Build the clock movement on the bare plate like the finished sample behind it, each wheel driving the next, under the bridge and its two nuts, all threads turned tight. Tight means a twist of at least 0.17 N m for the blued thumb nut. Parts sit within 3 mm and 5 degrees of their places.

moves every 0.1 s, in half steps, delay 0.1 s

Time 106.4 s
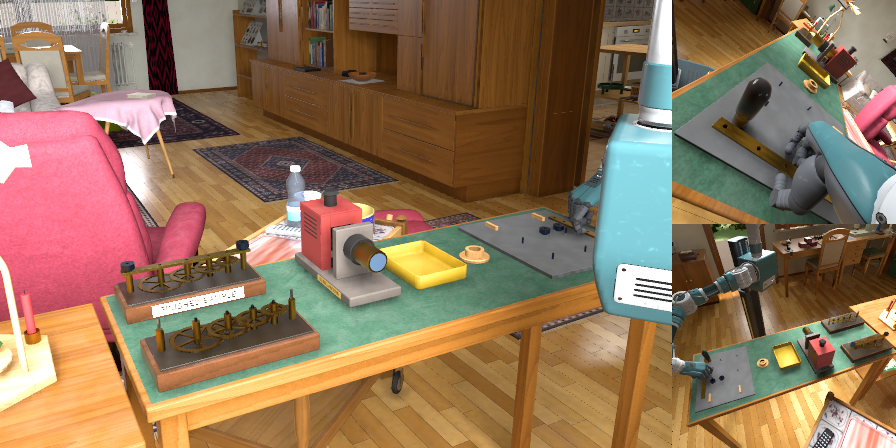C520 R643636607500600500409500458018t517524607i517570608m506543575r490540566l479539560e675568543

R498510499
R499510497
R499512497
R499498497
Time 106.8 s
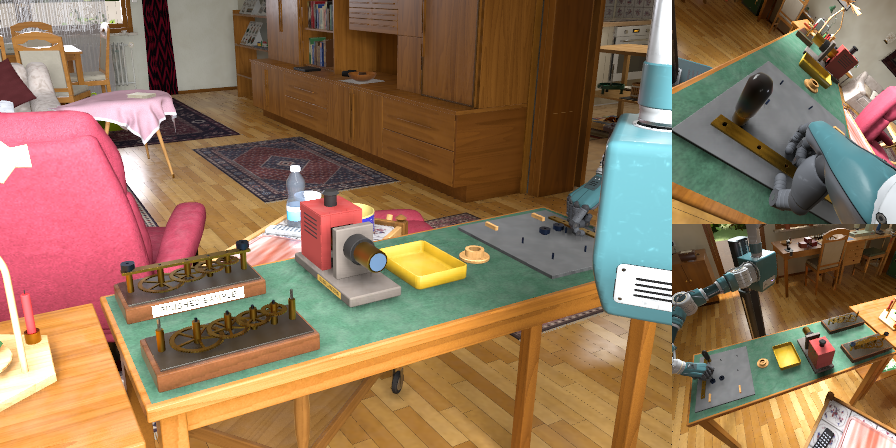C520 R643638607500600500410500457017t517524606i517569607m506543575r490540566l479539560e674568543

hold
hold
Ri499500500
hold
hold
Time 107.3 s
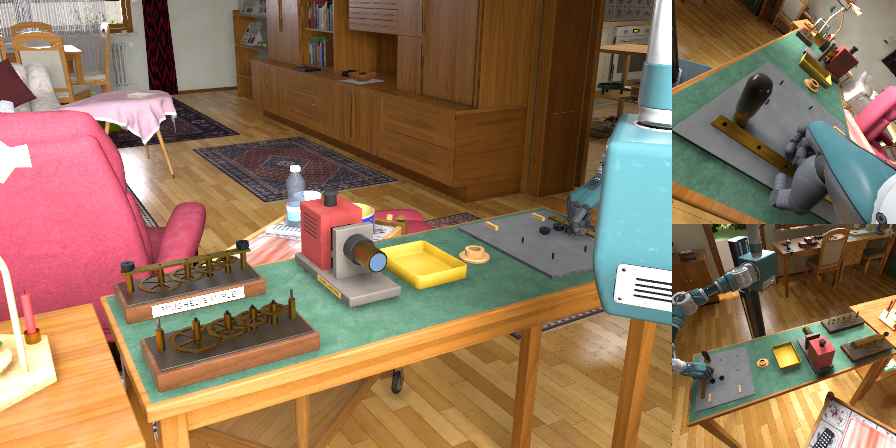C520 R643638607500600500410500457017t517524607i517569607m506543575r490540566l479539560e674568543

Rt500504500i500496501
Rt501505500i501495500
hold
Ri501495500
Ri500495500
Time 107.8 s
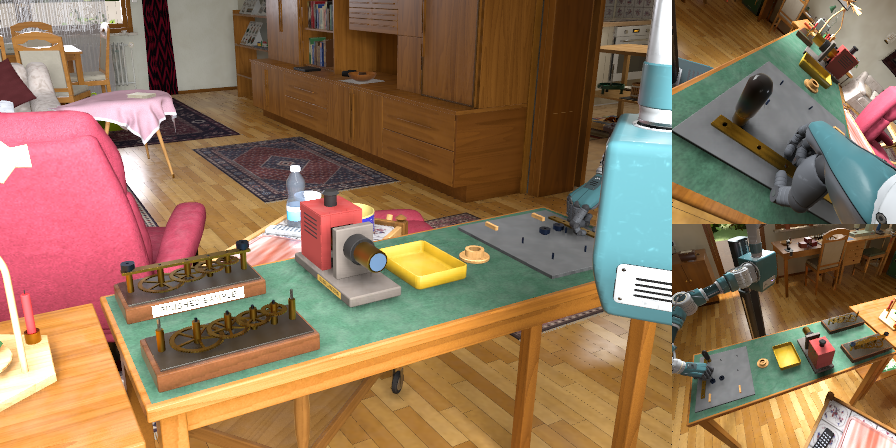C520 R643638607500600500410500457011t517529607i518565608m506543575r490540566l479539560e674568543

Rt500501500i500495500
R499500497t500503500i500495500
R499502497t500504500i500500501
Rt500501500i500499500
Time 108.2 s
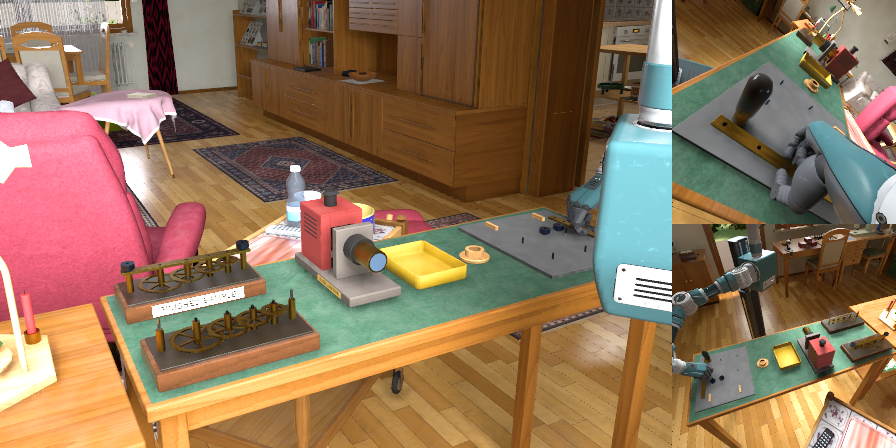C520 R643638607500600500410500457007t518530607i518560608m506543575r490540566l479539560e674568543

R499504497t500503498i501496498m500500498r500500499l500500499
Rt501507496i502492496m500500497r500500497l501500497
R499502497t501509495i502490495m500500497
Rm500500497r500500497
Rt500510495i501489495m500500497r500500497l500500497
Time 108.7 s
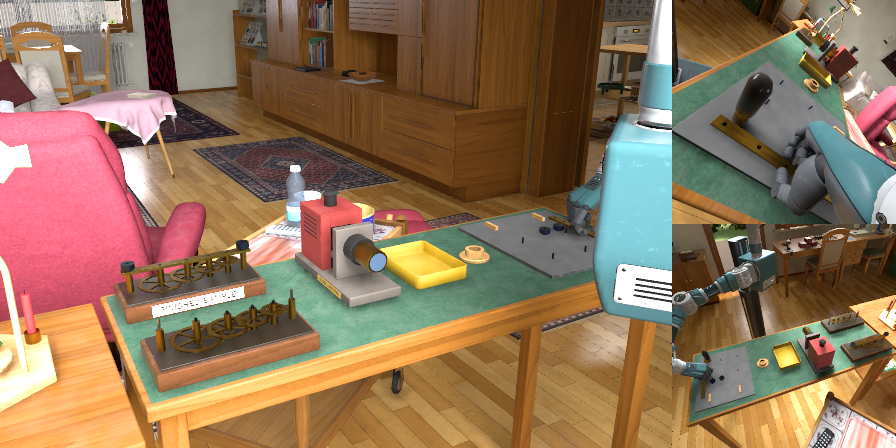C520 R643638607500600500410500457005t518532606i519560607m506544572r491540564l479539557e674568543

Rm500500497
Rm500500497r499500497
Ri502489495m500500497r499500497l500501498
hold
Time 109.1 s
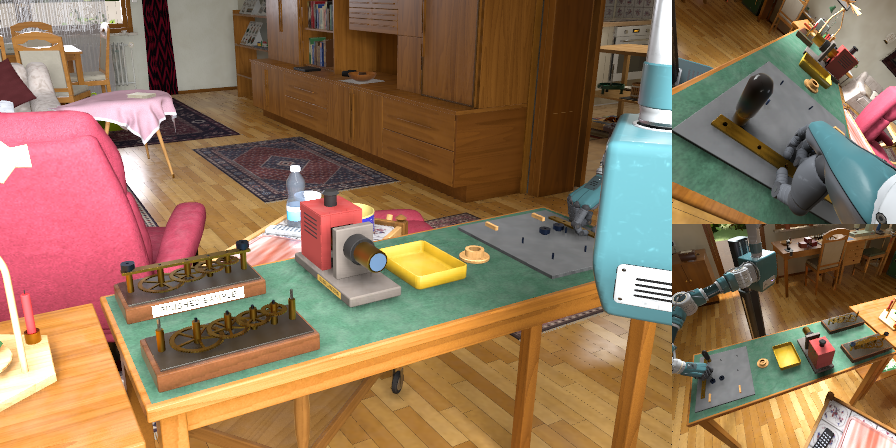C520 R643638607500600500410500457005t518532607i518560608m507544568r490540561l479539555e674568543

Rm500500497r500501497l500501498
hold
hold
R499494497m500501498r500501499l500501499
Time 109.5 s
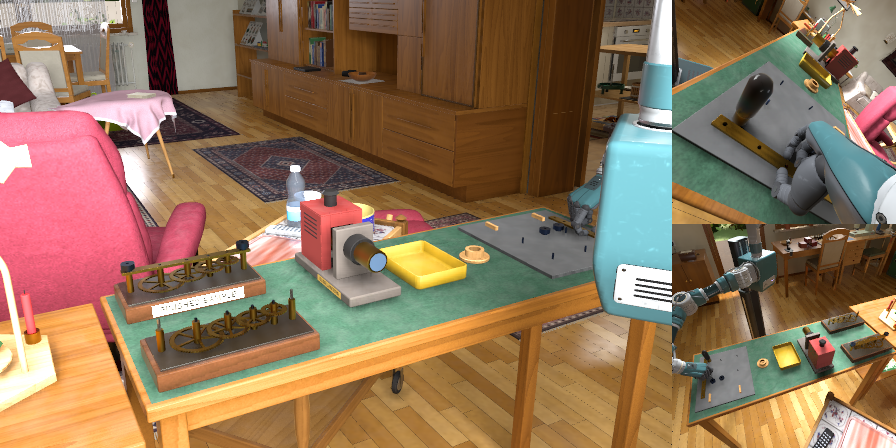C520 R643638607500600500410500457005t518532607i518560608m507544565r490541557l478541552e674568543

R501490498
R506480501
R515470507t501510495r500501499
R524456510
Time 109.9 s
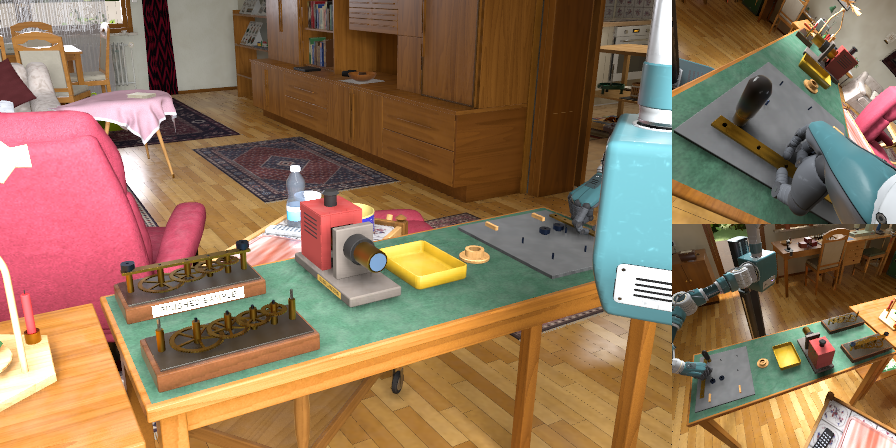C520 R644636607500600500410500457006t518532607i518560608m507545563r490542557l478542551e675567543

R526446511
R517438506
R506434501
R499432497
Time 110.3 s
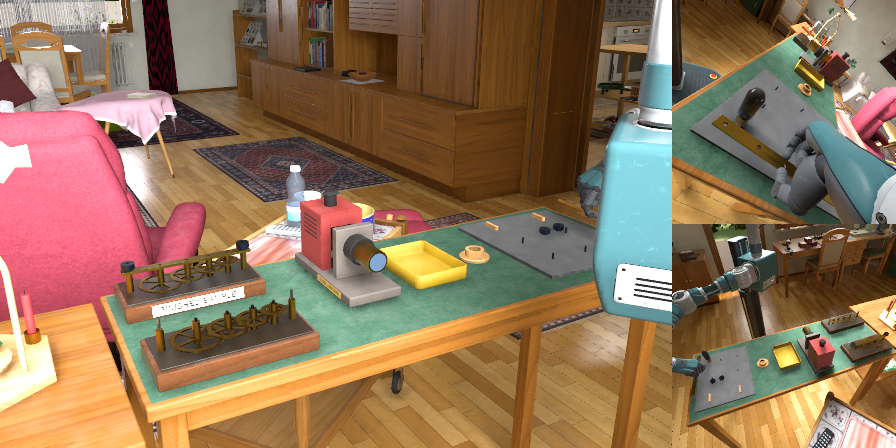C520 R648625609500600500410500457006t518532607i518560608m507545563r490542556l478542551e675565543

R499432497
R499428497
R497424498
R497422498
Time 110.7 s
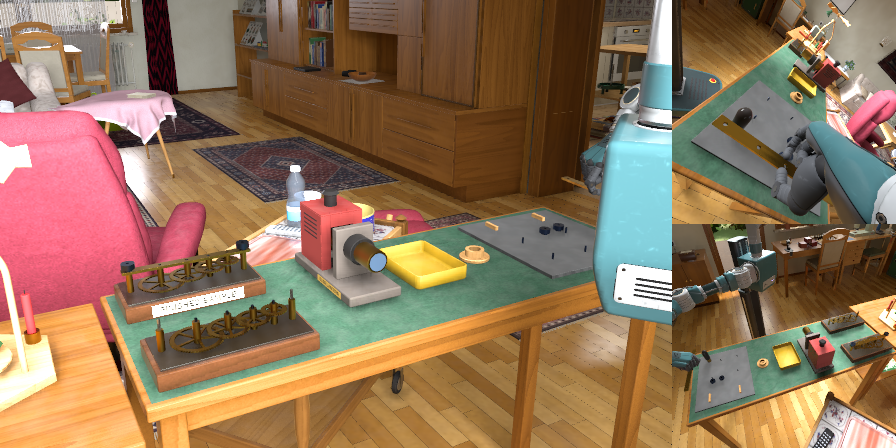C520 R649611610500600501410500457006t518532607i518560608m507545563r490542556l478542551e676562543

R495422497
R489426491498502499500
R479430485498504499500
R474432481500506500500e502472497
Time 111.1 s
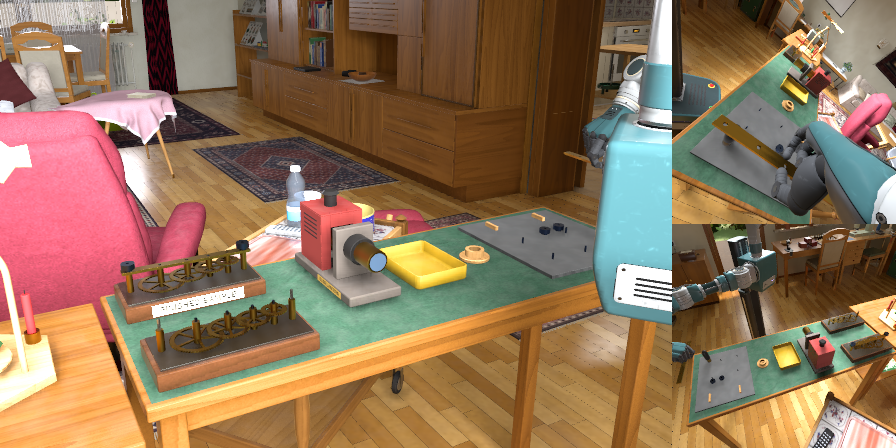C520 R648597609500600500409500458006t518532607i518560608m507545563r490542556l478542551e675559543

R470436479500506500500e506460490
R463454472500508500500e512466484
R452476468500510500500e516484477
R447488465500512500500
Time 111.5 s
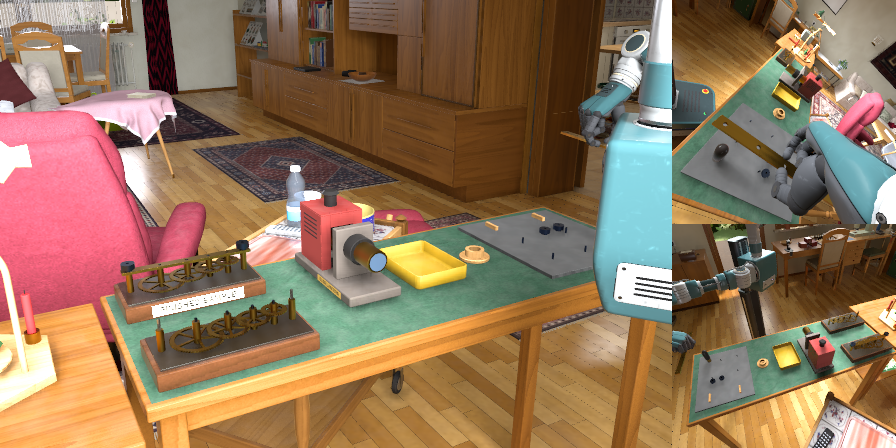C520 R642585605500600500408500462006t518532607i518560608m507545563r490542556l478542551e677553540

R442490461499514502500
R429492451499516502500
R415496440499520502500
R405498434500520500500
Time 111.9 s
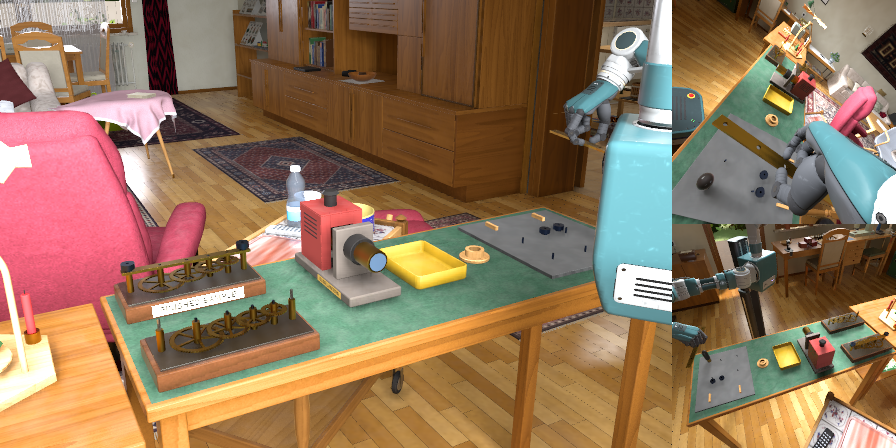C520 R630583598500600500404500471006t518532607i518560608m507545563r490542556l478542551e682552535

R404498435500522500500
R404498435500522500500
R405498437501522503500
R404498435501522503500
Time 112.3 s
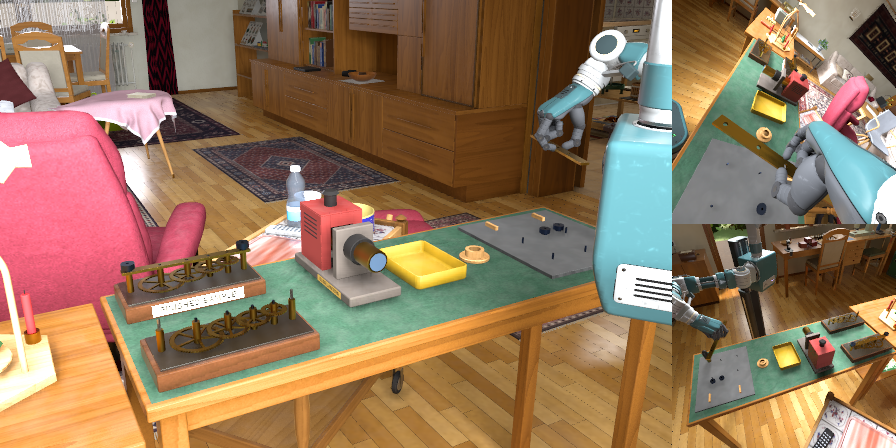C520 R611583585501600500401501485006t518532607i518560608m507545563r490542556l478542551e684551531

R404498435499522502500
R404500435500522500500
R402498437500522500500
R404498435502522501500
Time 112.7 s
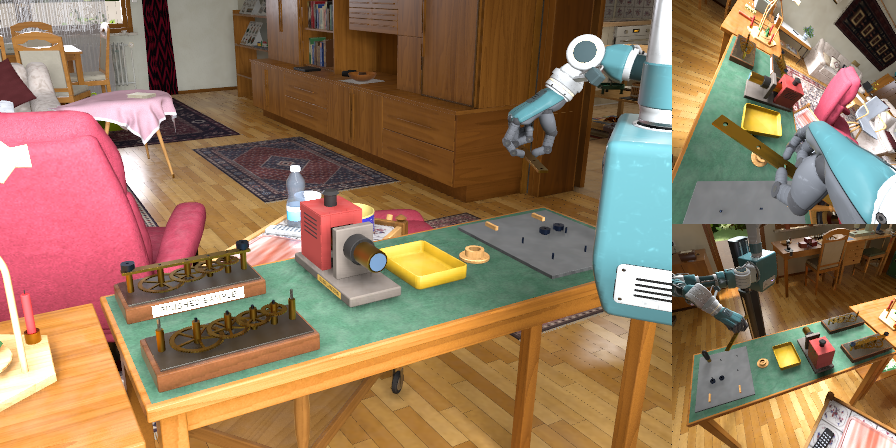C520 R592583572501600500400501501006t518532607i518560608m507545563r490542556l478542551e683548532

R404498435501520503500e463494545
R405498437499520502500
R405498437499522502500
R405500437500522500500
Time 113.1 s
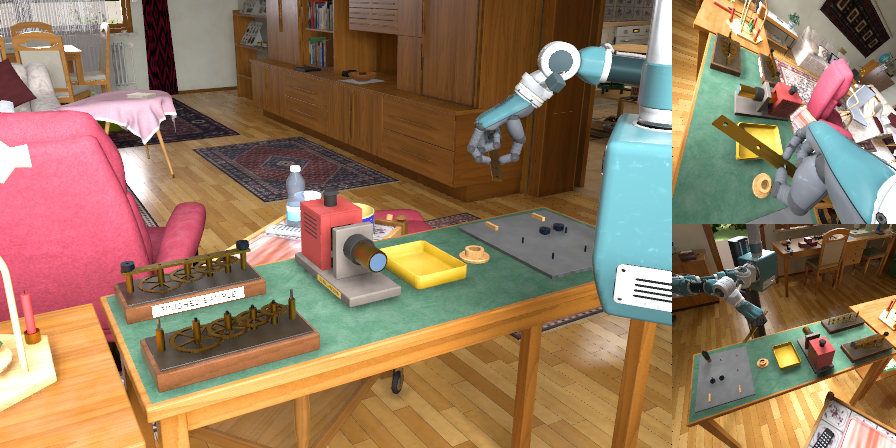C520 R572583560500600500401500515006t518532607i518560608m507545563r490542556l478542551e675546541

R405498434500522500500
R404498435500522500500
R405498437500522500500
R405498437500522500500
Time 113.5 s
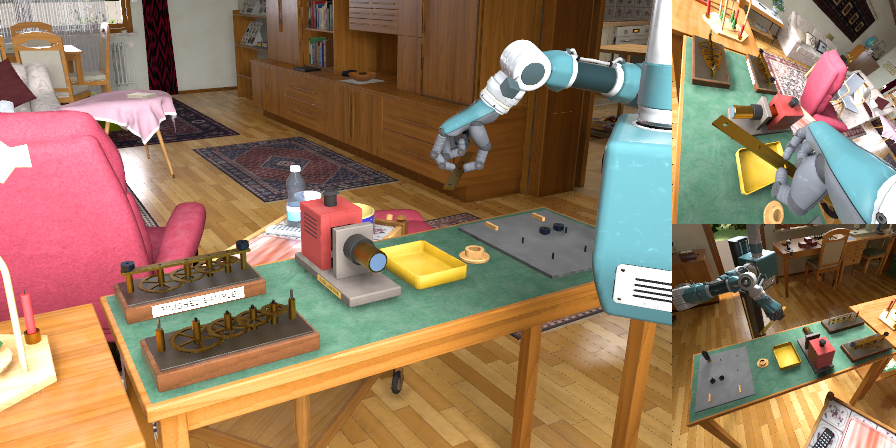C520 R550583546500600500405500532006t518532607i518560608m507545563r490542556l478542551e646557563

R405498434500522500500e317566544
R406498432502522501500e322542521
R407496433502522501500
R407498433500522500500
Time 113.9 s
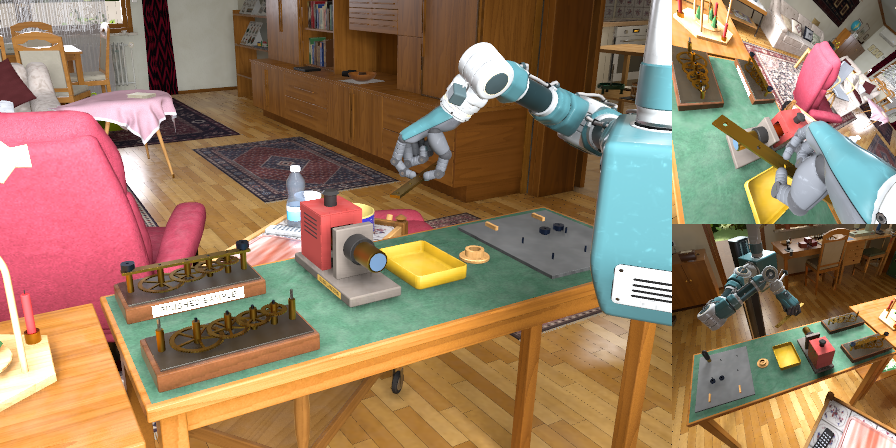C520 R533583535500600500411500545006t518532607i518560608m507545563r490542556l478542551e618567569

R406498435500522500500e358490478
R407498433501520498500e378456474
R408496436503520499500
R408498436500522500500
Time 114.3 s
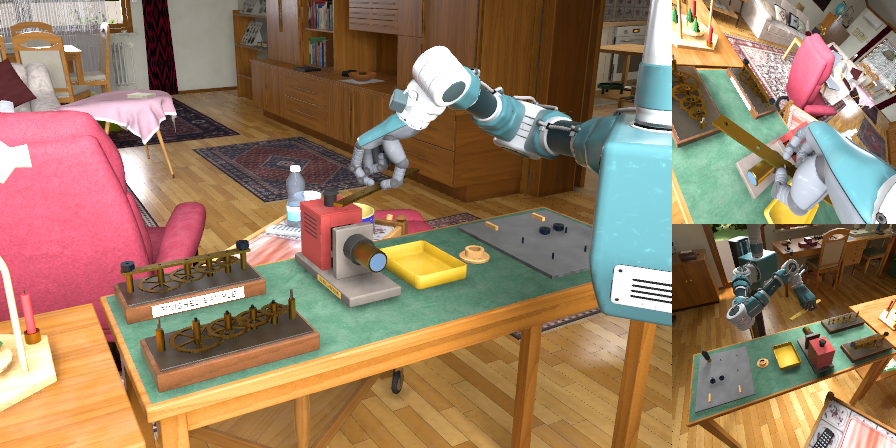C520 R512583521501600500419501559006t518531607i518560608m507545563r490542556l478542551e580563562

R406500435499522502500
R408500436500522500500
R409498434502520501500
R408498436502520501500
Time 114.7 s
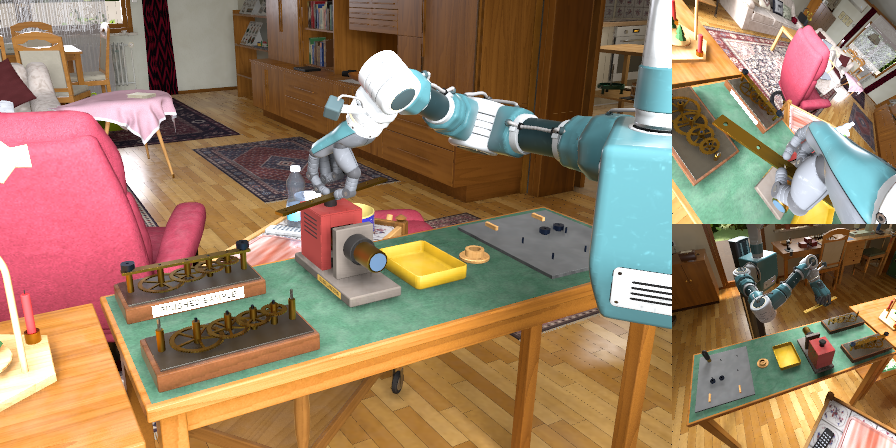C520 R492583509501600500430501571006t518532607i518560608m507545563r490542556l478542551e558562548

R408496436502522501500
R408496436501522503500
R406500435499522502500
R407508438499520502500
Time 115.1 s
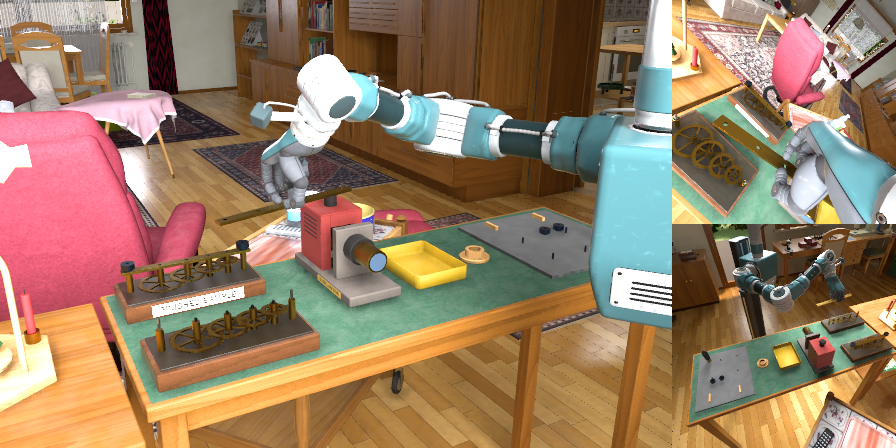C520 R473583496501600500441500581006t518532607i518560608m507545563r490542556l478542551e542559530

R412520441501520503500
R429550451502516501500
R449578464502512501500
R474594481
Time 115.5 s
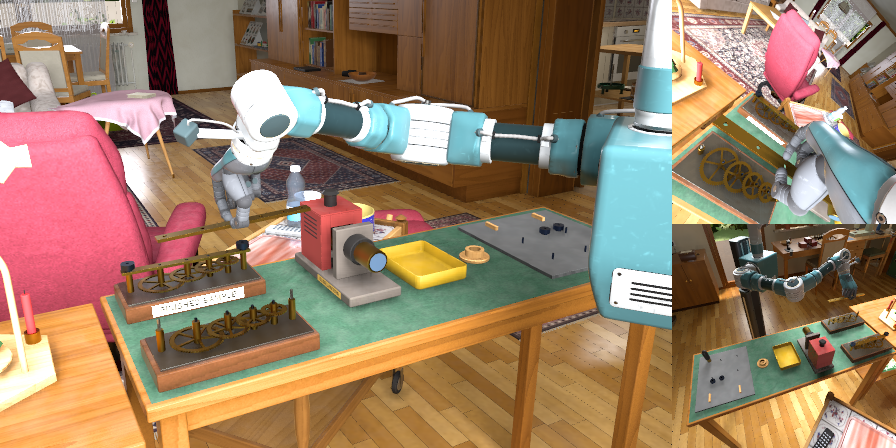C520 R457590485502600500452500588006t518532607i518560608m507545563r490542556l478542551e533561511

R492592495
R502572501e502464515
R502546501499500502500
R502514504
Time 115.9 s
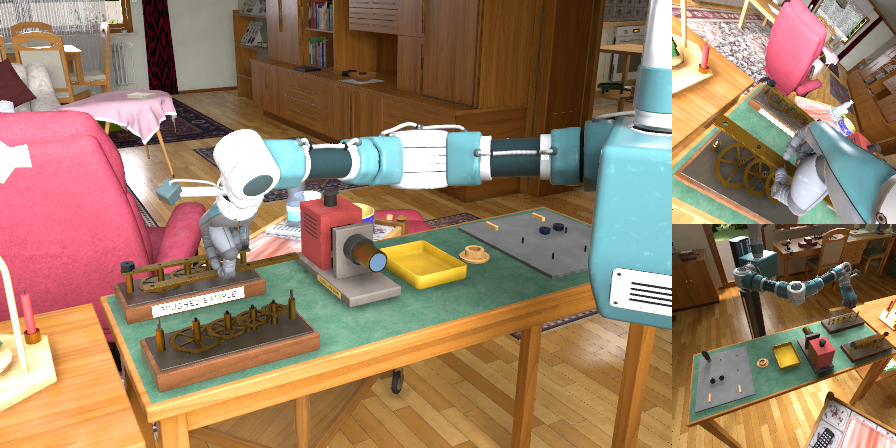C520 R454606483501600501453500588006t518532607i518560608m507545563r490542556l478542551e533564511

hold
hold
hold
hold
hold
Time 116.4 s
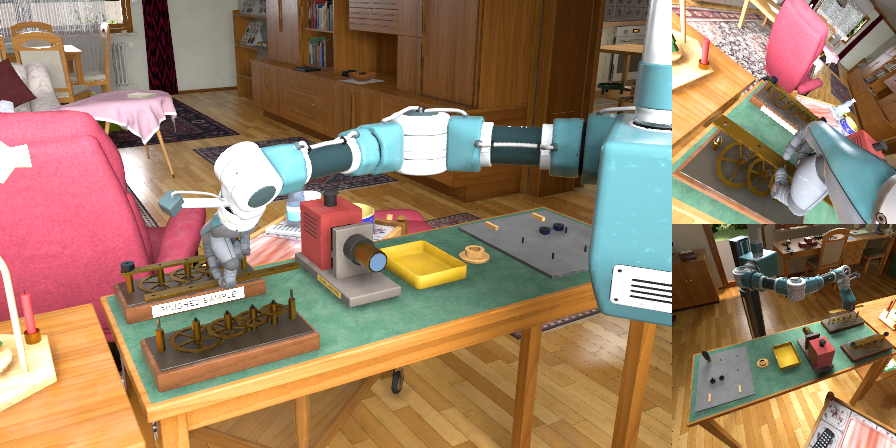C520 R454608484500600500454500589006t518532607i518560608m507545563r490542556l478542551e533560511

R503498499
R504498500
hold
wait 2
R503506499499498502500
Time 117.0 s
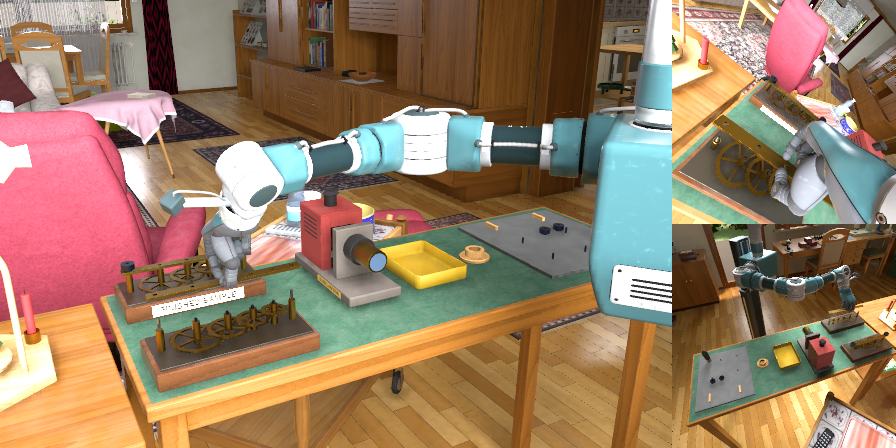C520 R455608484500600500454500589006t518532607i518560608m507545563r490542556l478542551e533560512

R503512499
R502520501499496502500
R503524499499496502500e501484506
R503524499499496502500e501482506
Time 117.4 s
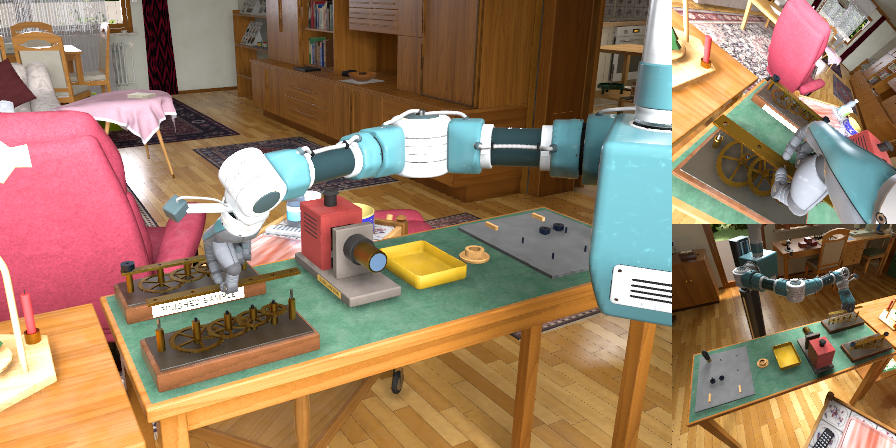C520 R455612484499600499451500587006t518532607i518560608m507545563r490542556l478542551e534560513

R502514501499496502500
R501510498
Rt499510495i502489494
hold
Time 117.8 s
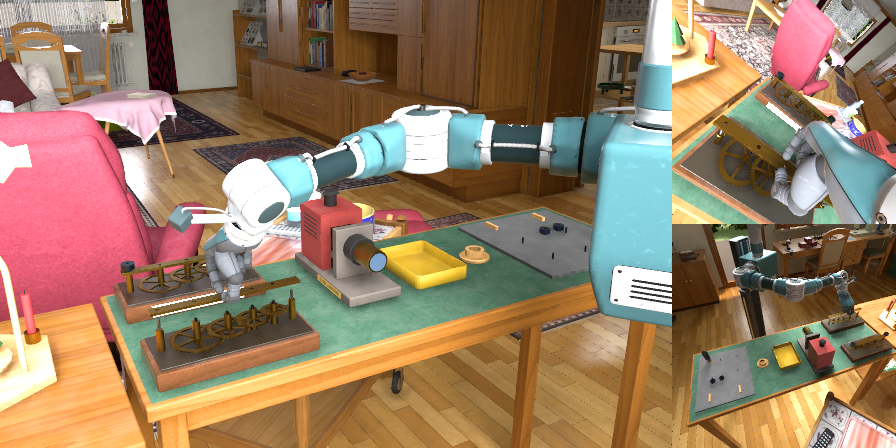C520 R454615484498600499450500587006t518532607i518560608m507545563r490542556l478542551e534559514

hold
hold
R499498497501502498500
R498500496503504495500
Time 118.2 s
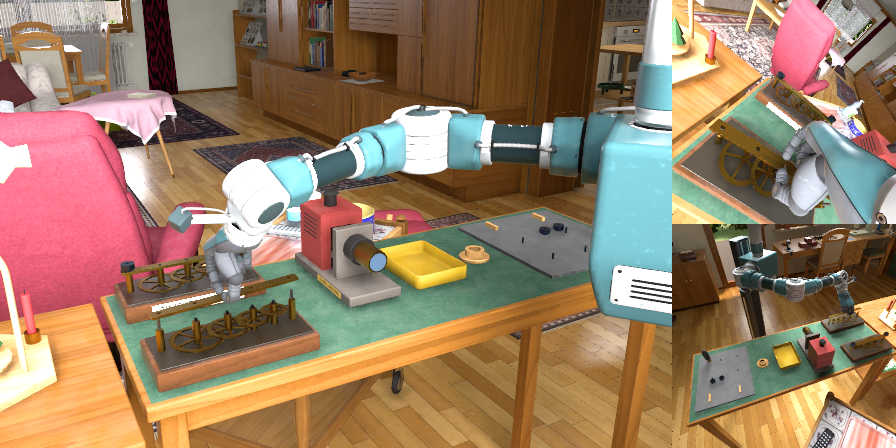C520 R454615484499600499450500587006t517532607i518560609m507545563r490542556l478542551e534560514

R497502493503506495500
R499504497
R501506498
R503508499
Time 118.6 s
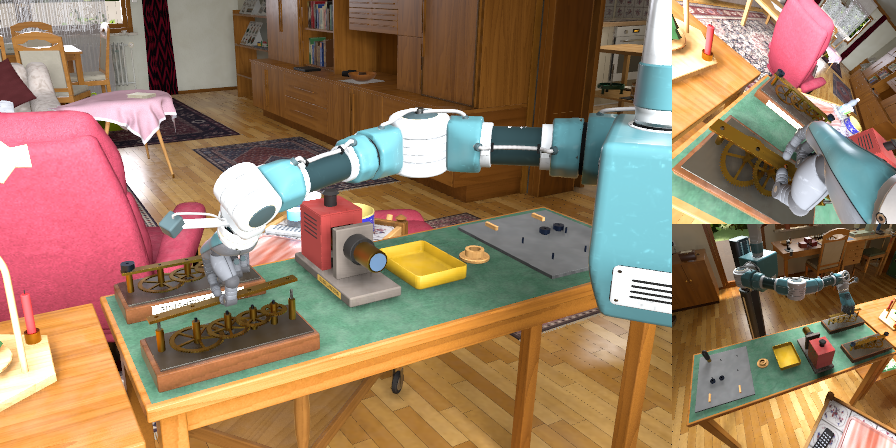C520 R454616484501600500453501588006t517532607i518560609m507545563r490542556l478542551e533560511

R501508498
R501508498
R501508498
R503512499
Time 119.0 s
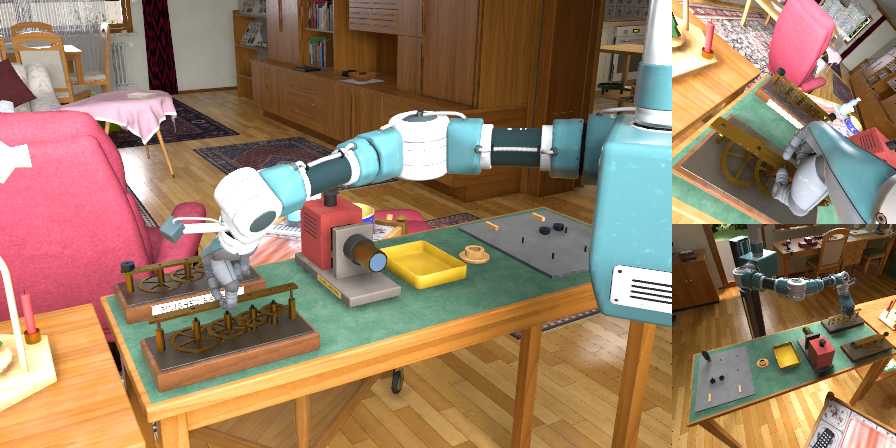C520 R454617484501600500453500588006t517532607i518560609m507545563r490542556l478542551e533561511

R501498498
hold
hold
hold
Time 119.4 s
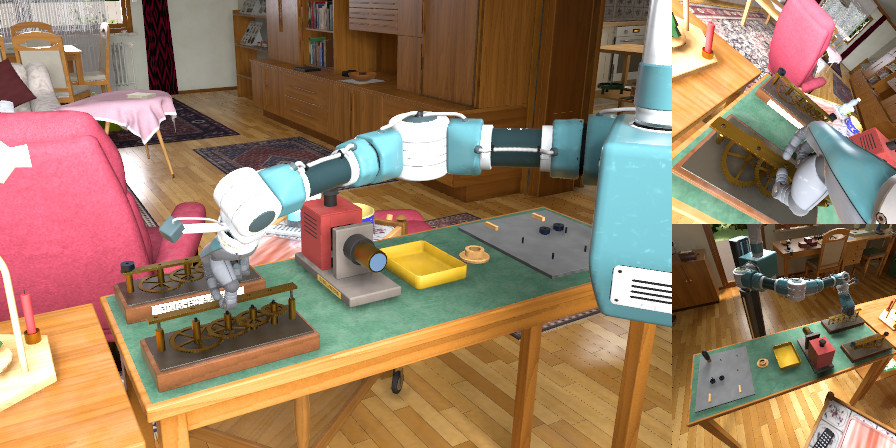C520 R454617484501600500453500588006t517532607i518560609m507545563r490542556l478542551e533561511

hold
R503498499
hold
R503494499
R503490499
R504490500501502503500
R506494501500502504500
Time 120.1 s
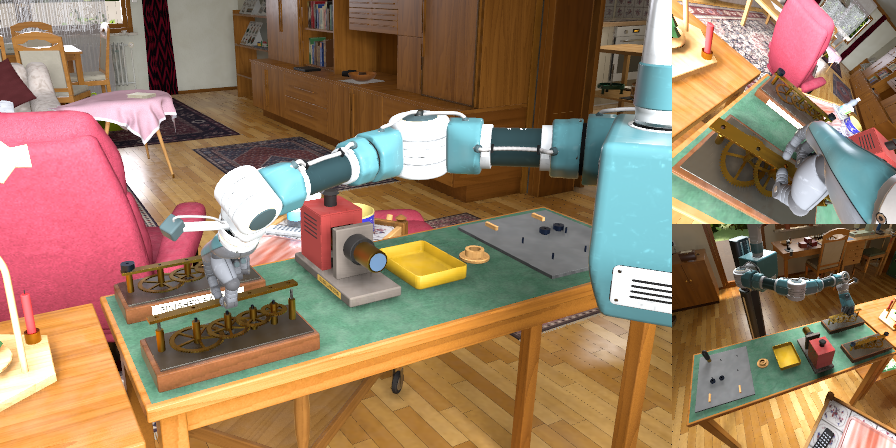C520 R454616484501600500453500588006t517532607i518560609m507545563r490542556l478542551e533561511

hold
R503500499
R502504497
R502508497
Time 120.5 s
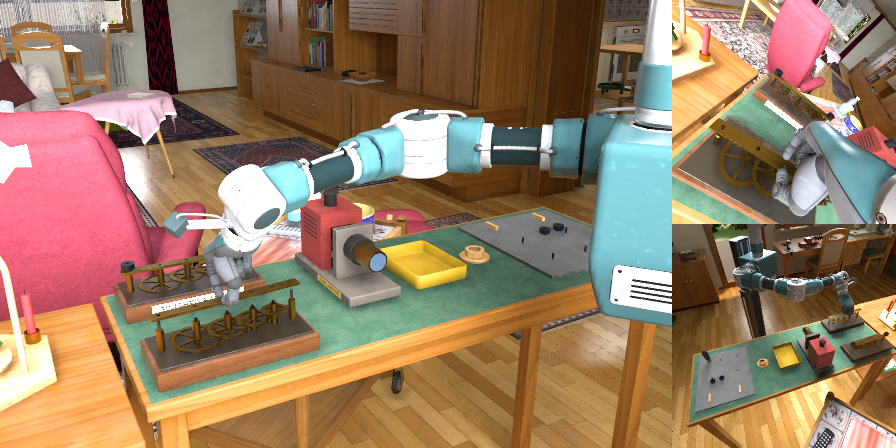C520 R454616484499600500453500588006t517532607i518560609m507545563r490542556l478542551e533561512

R501510498
R501510498
R501498498
hold
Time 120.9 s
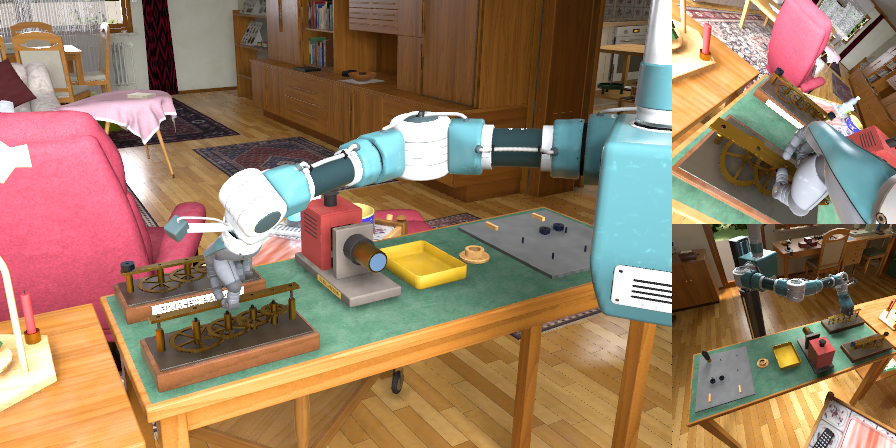C520 R454617484499600500453500588006t517532607i518560609m507545563r490542556l478542551e533562512

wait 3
R503498499
R503496499
R503492499
R501490498499502502500t502509495i503489493
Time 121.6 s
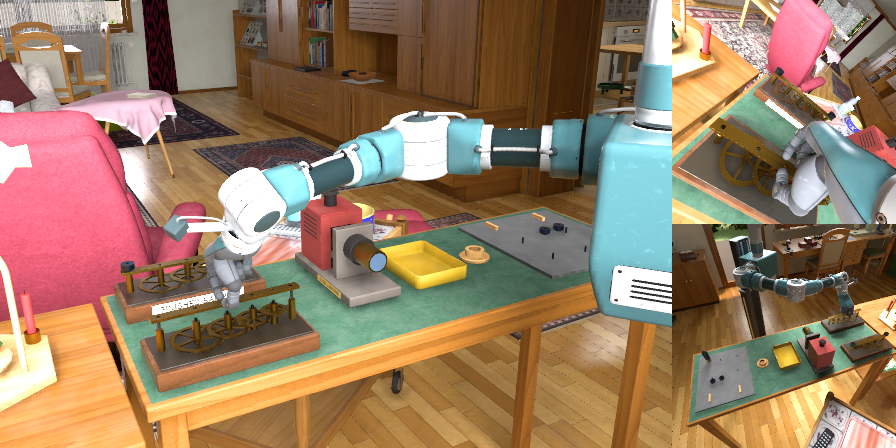C520 R454617484499600500453500588006t517532607i518560609m507545563r490542556l478542551e533561512

R501492498498502503500
R503494499497502505500
R503498499
R503502499
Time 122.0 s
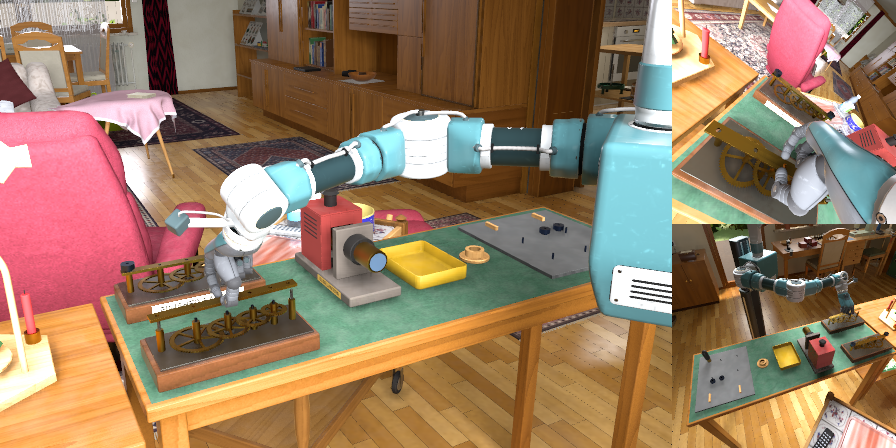C520 R454616484497600498454500589006t518531607i521559608m507545563r490542556l478542551e534561513

R501506498
R501508498
R501510498
R501510498
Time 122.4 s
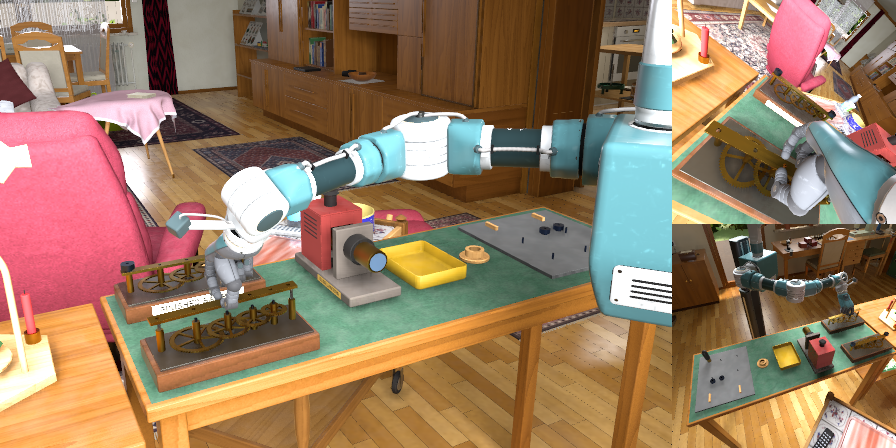C520 R454617484497600498454500589006t518531607i521559608m507545563r490542556l478542551e534562513

R501498498
hold
hold
hold
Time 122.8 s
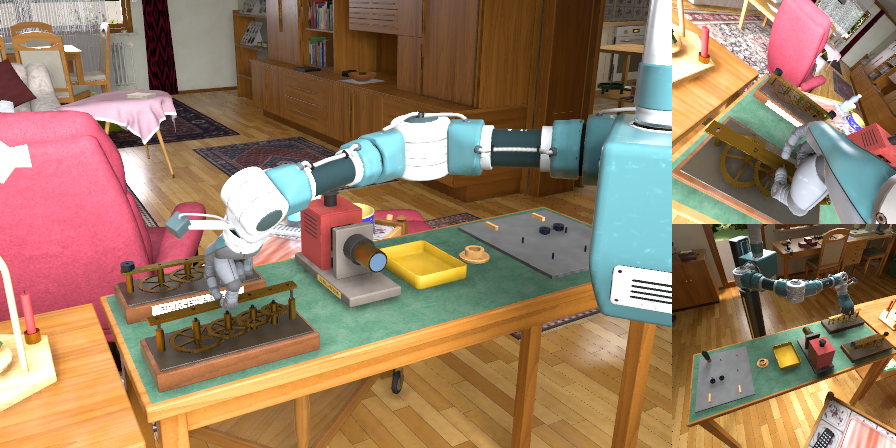C520 R454617484497600498454500589006t518531607i521559608m507545563r490542556l478542551e534562513

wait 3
R503496499
R503492499
R503490499499502502500t501510494i499490495
R503492499499506502500
hold
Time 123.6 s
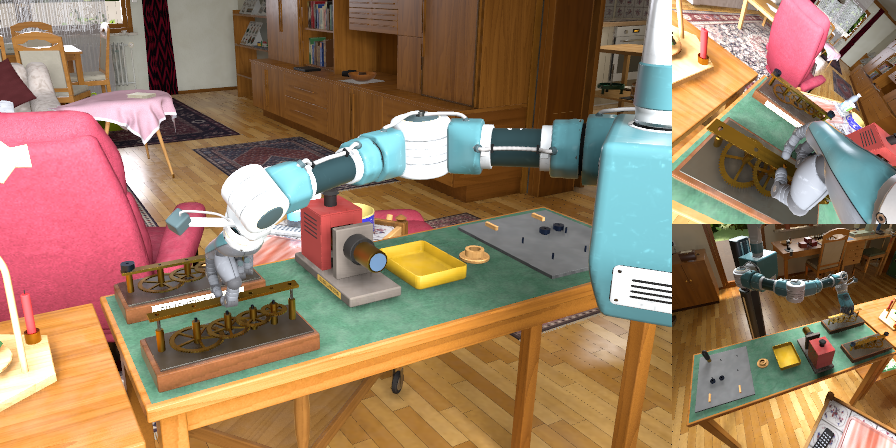C520 R454616484496600498455500589006t518531608i519560608m507545563r490542556l478542551e534562514

R503500499
R503504499
R503506499
R501508498
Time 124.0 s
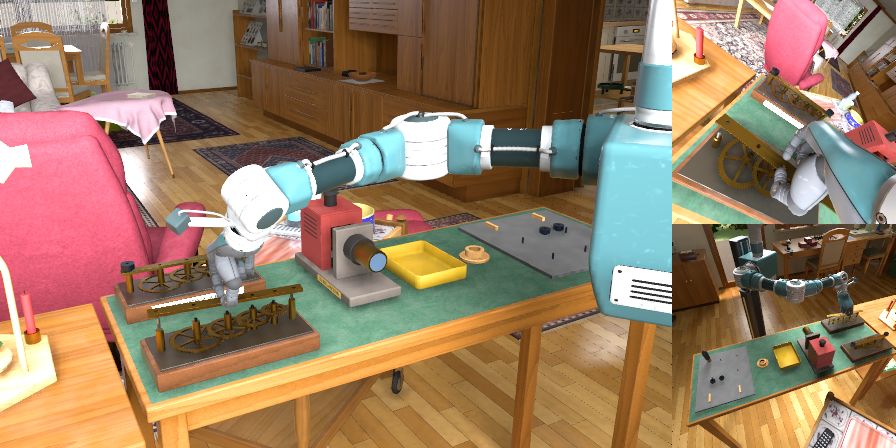C520 R455617484496600498457500590006t519531608i518560608m507545563r490542556l478542551e534562513

R501510498
R501510498
R503508499
R503508499
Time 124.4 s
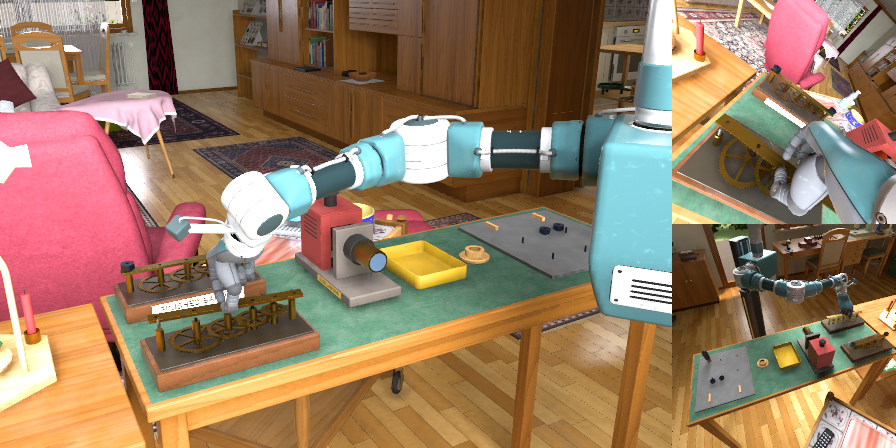C520 R454619484496600498457500590006t519531608i518560608m507545563r490542556l478542551e534563513

R501510498
R501510498
R501510498
R501498498
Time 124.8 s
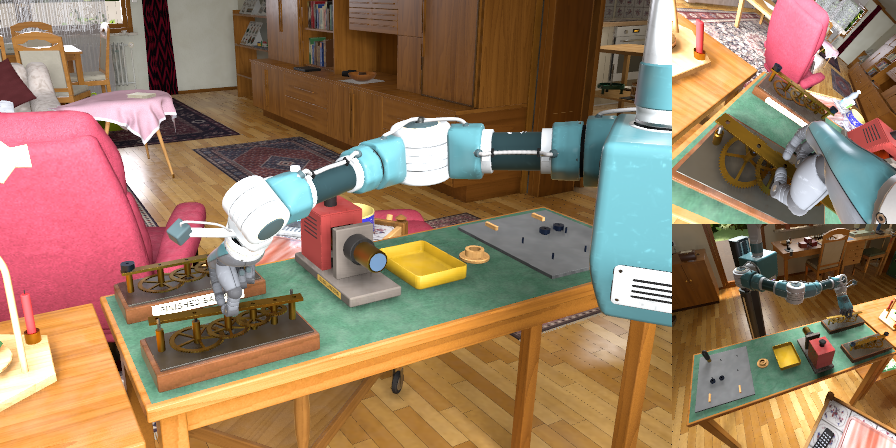C520 R455620484496600498457500590006t519531607i518560608m507545563r490542556l478542551e534564513

hold
hold
hold
hold
hold
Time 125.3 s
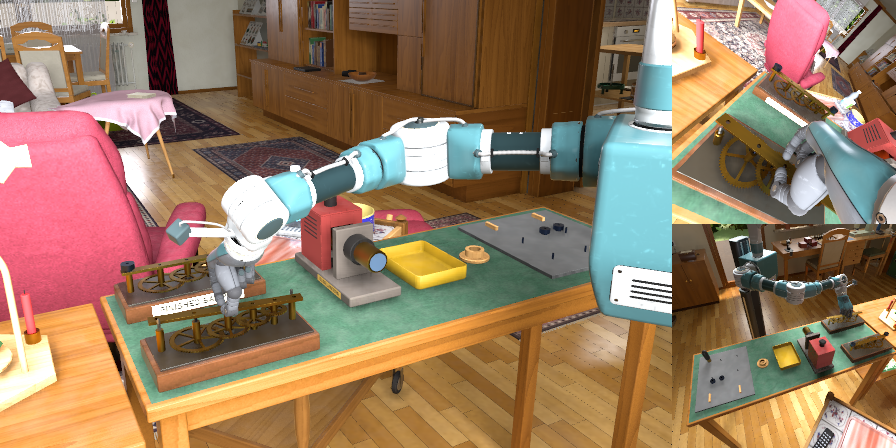C520 R454620484496600498457500590006t519532607i518560608m507545563r490542556l478542551e534564513

hold
R503502499
R503508499
R501512498
R501498498
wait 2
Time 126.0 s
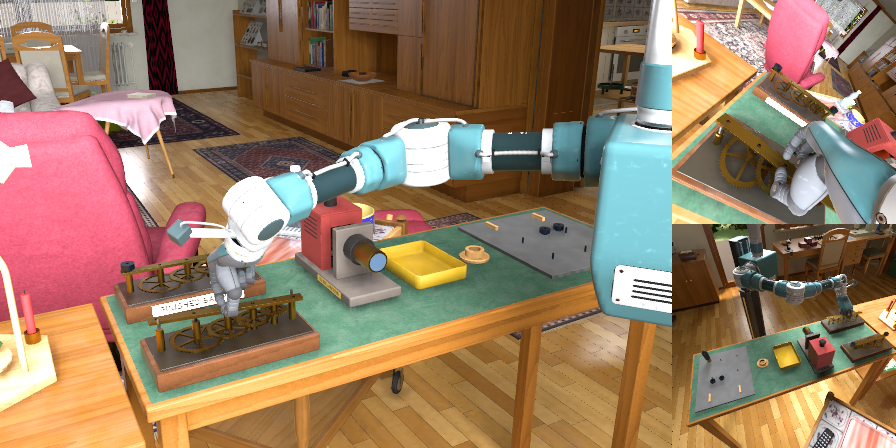C520 R455620484496600498457500590006t519532607i518560608m507545563r490542556l478542551e534565513

R503498499
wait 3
R501502498
R501506498
R501510498
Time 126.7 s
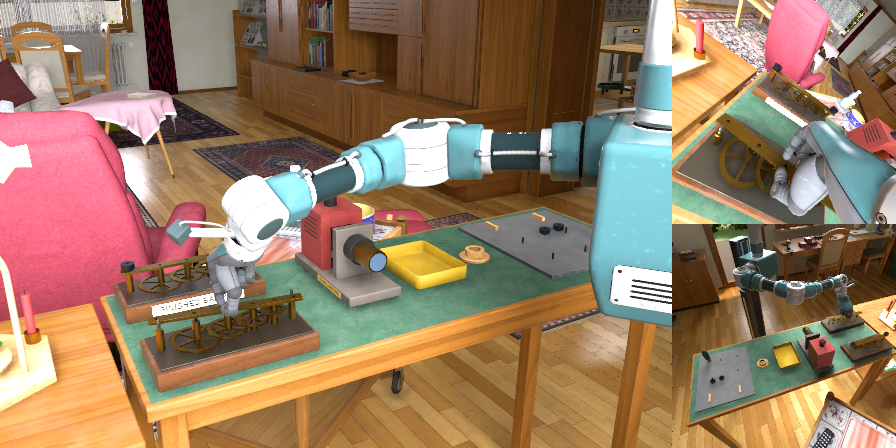C520 R454620484496600498457500590006t519532607i518560608m507545563r490542556l478542551e534565513

R501514498
R501498498t499510495
hold
hold
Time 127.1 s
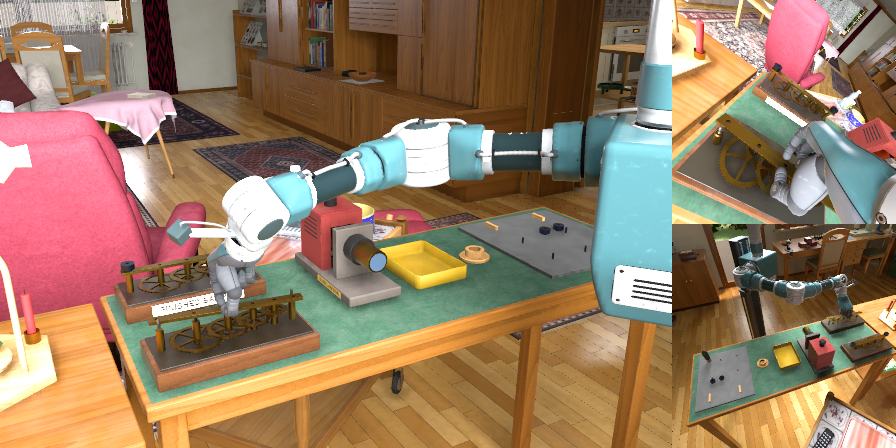C520 R454620484496600498457500590006t519532607i518560608m507545563r490542556l478542551e534565513

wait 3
R503500499
R503504499
R501508498
R501514498
R501498498
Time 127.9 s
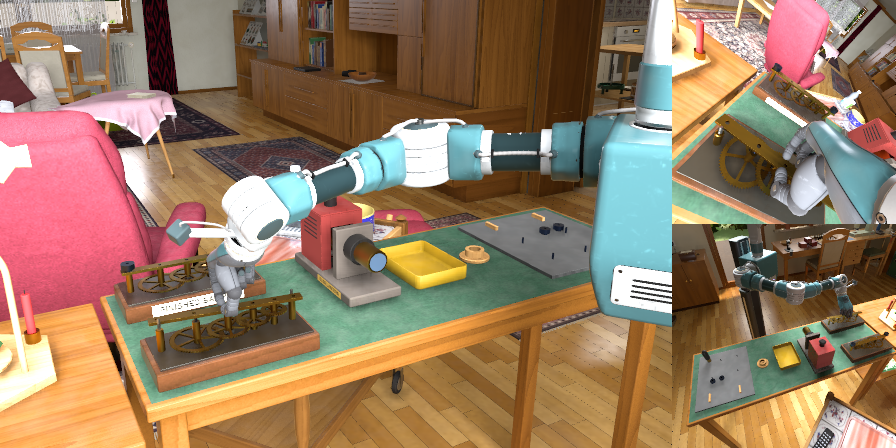C520 R454620484496600498457500590006t519532607i518560608m507545563r490542556l478542551e534565513

hold
hold
hold
hold
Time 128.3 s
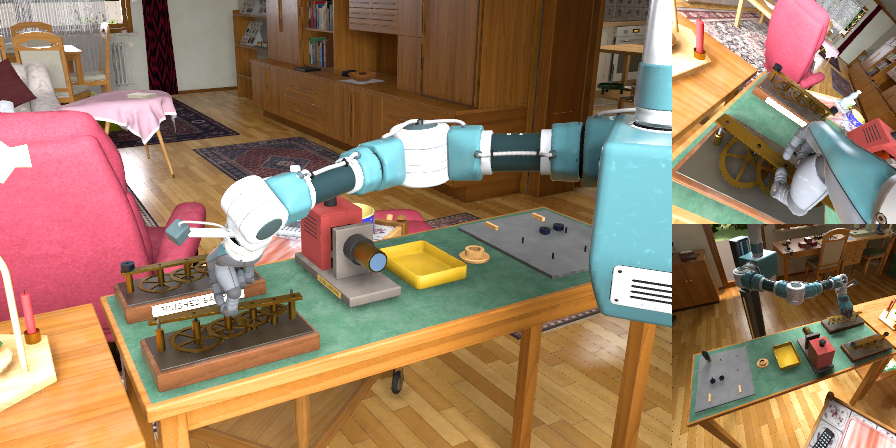C520 R454620484496600498457500590006t519532607i518560608m507545563r490542556l478542551e534565513

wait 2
R503502499
R503506499
R503510499
R501514498
R501498498
hold
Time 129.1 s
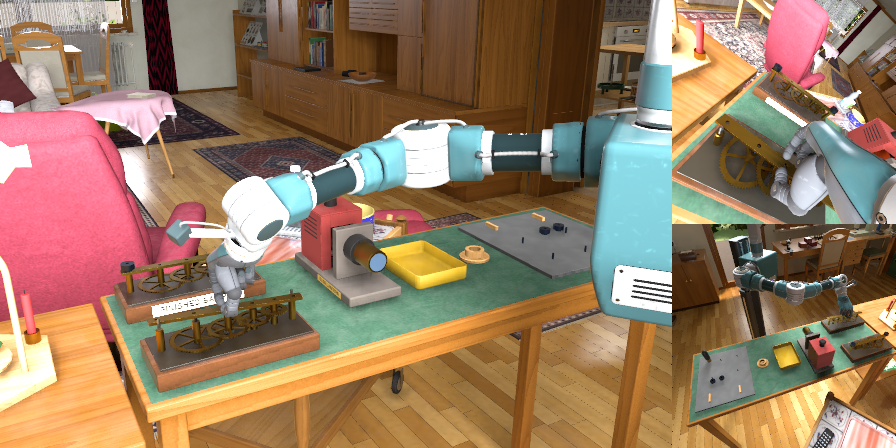C520 R454620484496600498457500590006t519532606i518560608m507545563r490542556l478542551e534565513

hold
hold
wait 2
R503494499t498509495i502489493
R503488499
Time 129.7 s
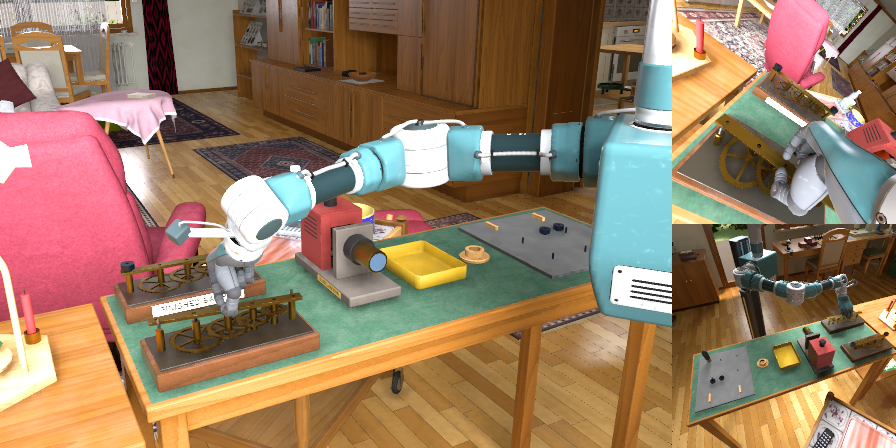C520 R454620484496600498457500590006t519532607i518560608m507545563r490542556l478542551e534565513

R500478500
R501476498
R503480499
R503486499500498500500
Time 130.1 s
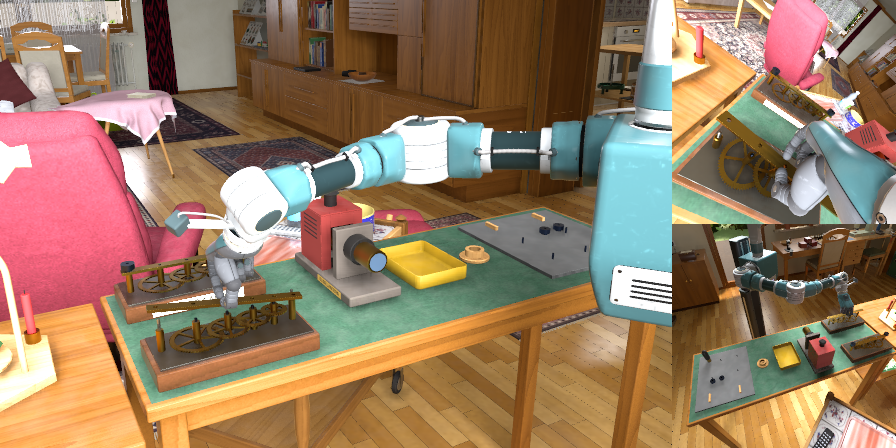C520 R454616484496600498457500590006t518532607i518560608m507545563r490542556l478542551e534563513

R501490498500496500500
R501494498
R501498498502496501500
R503498499502496501500
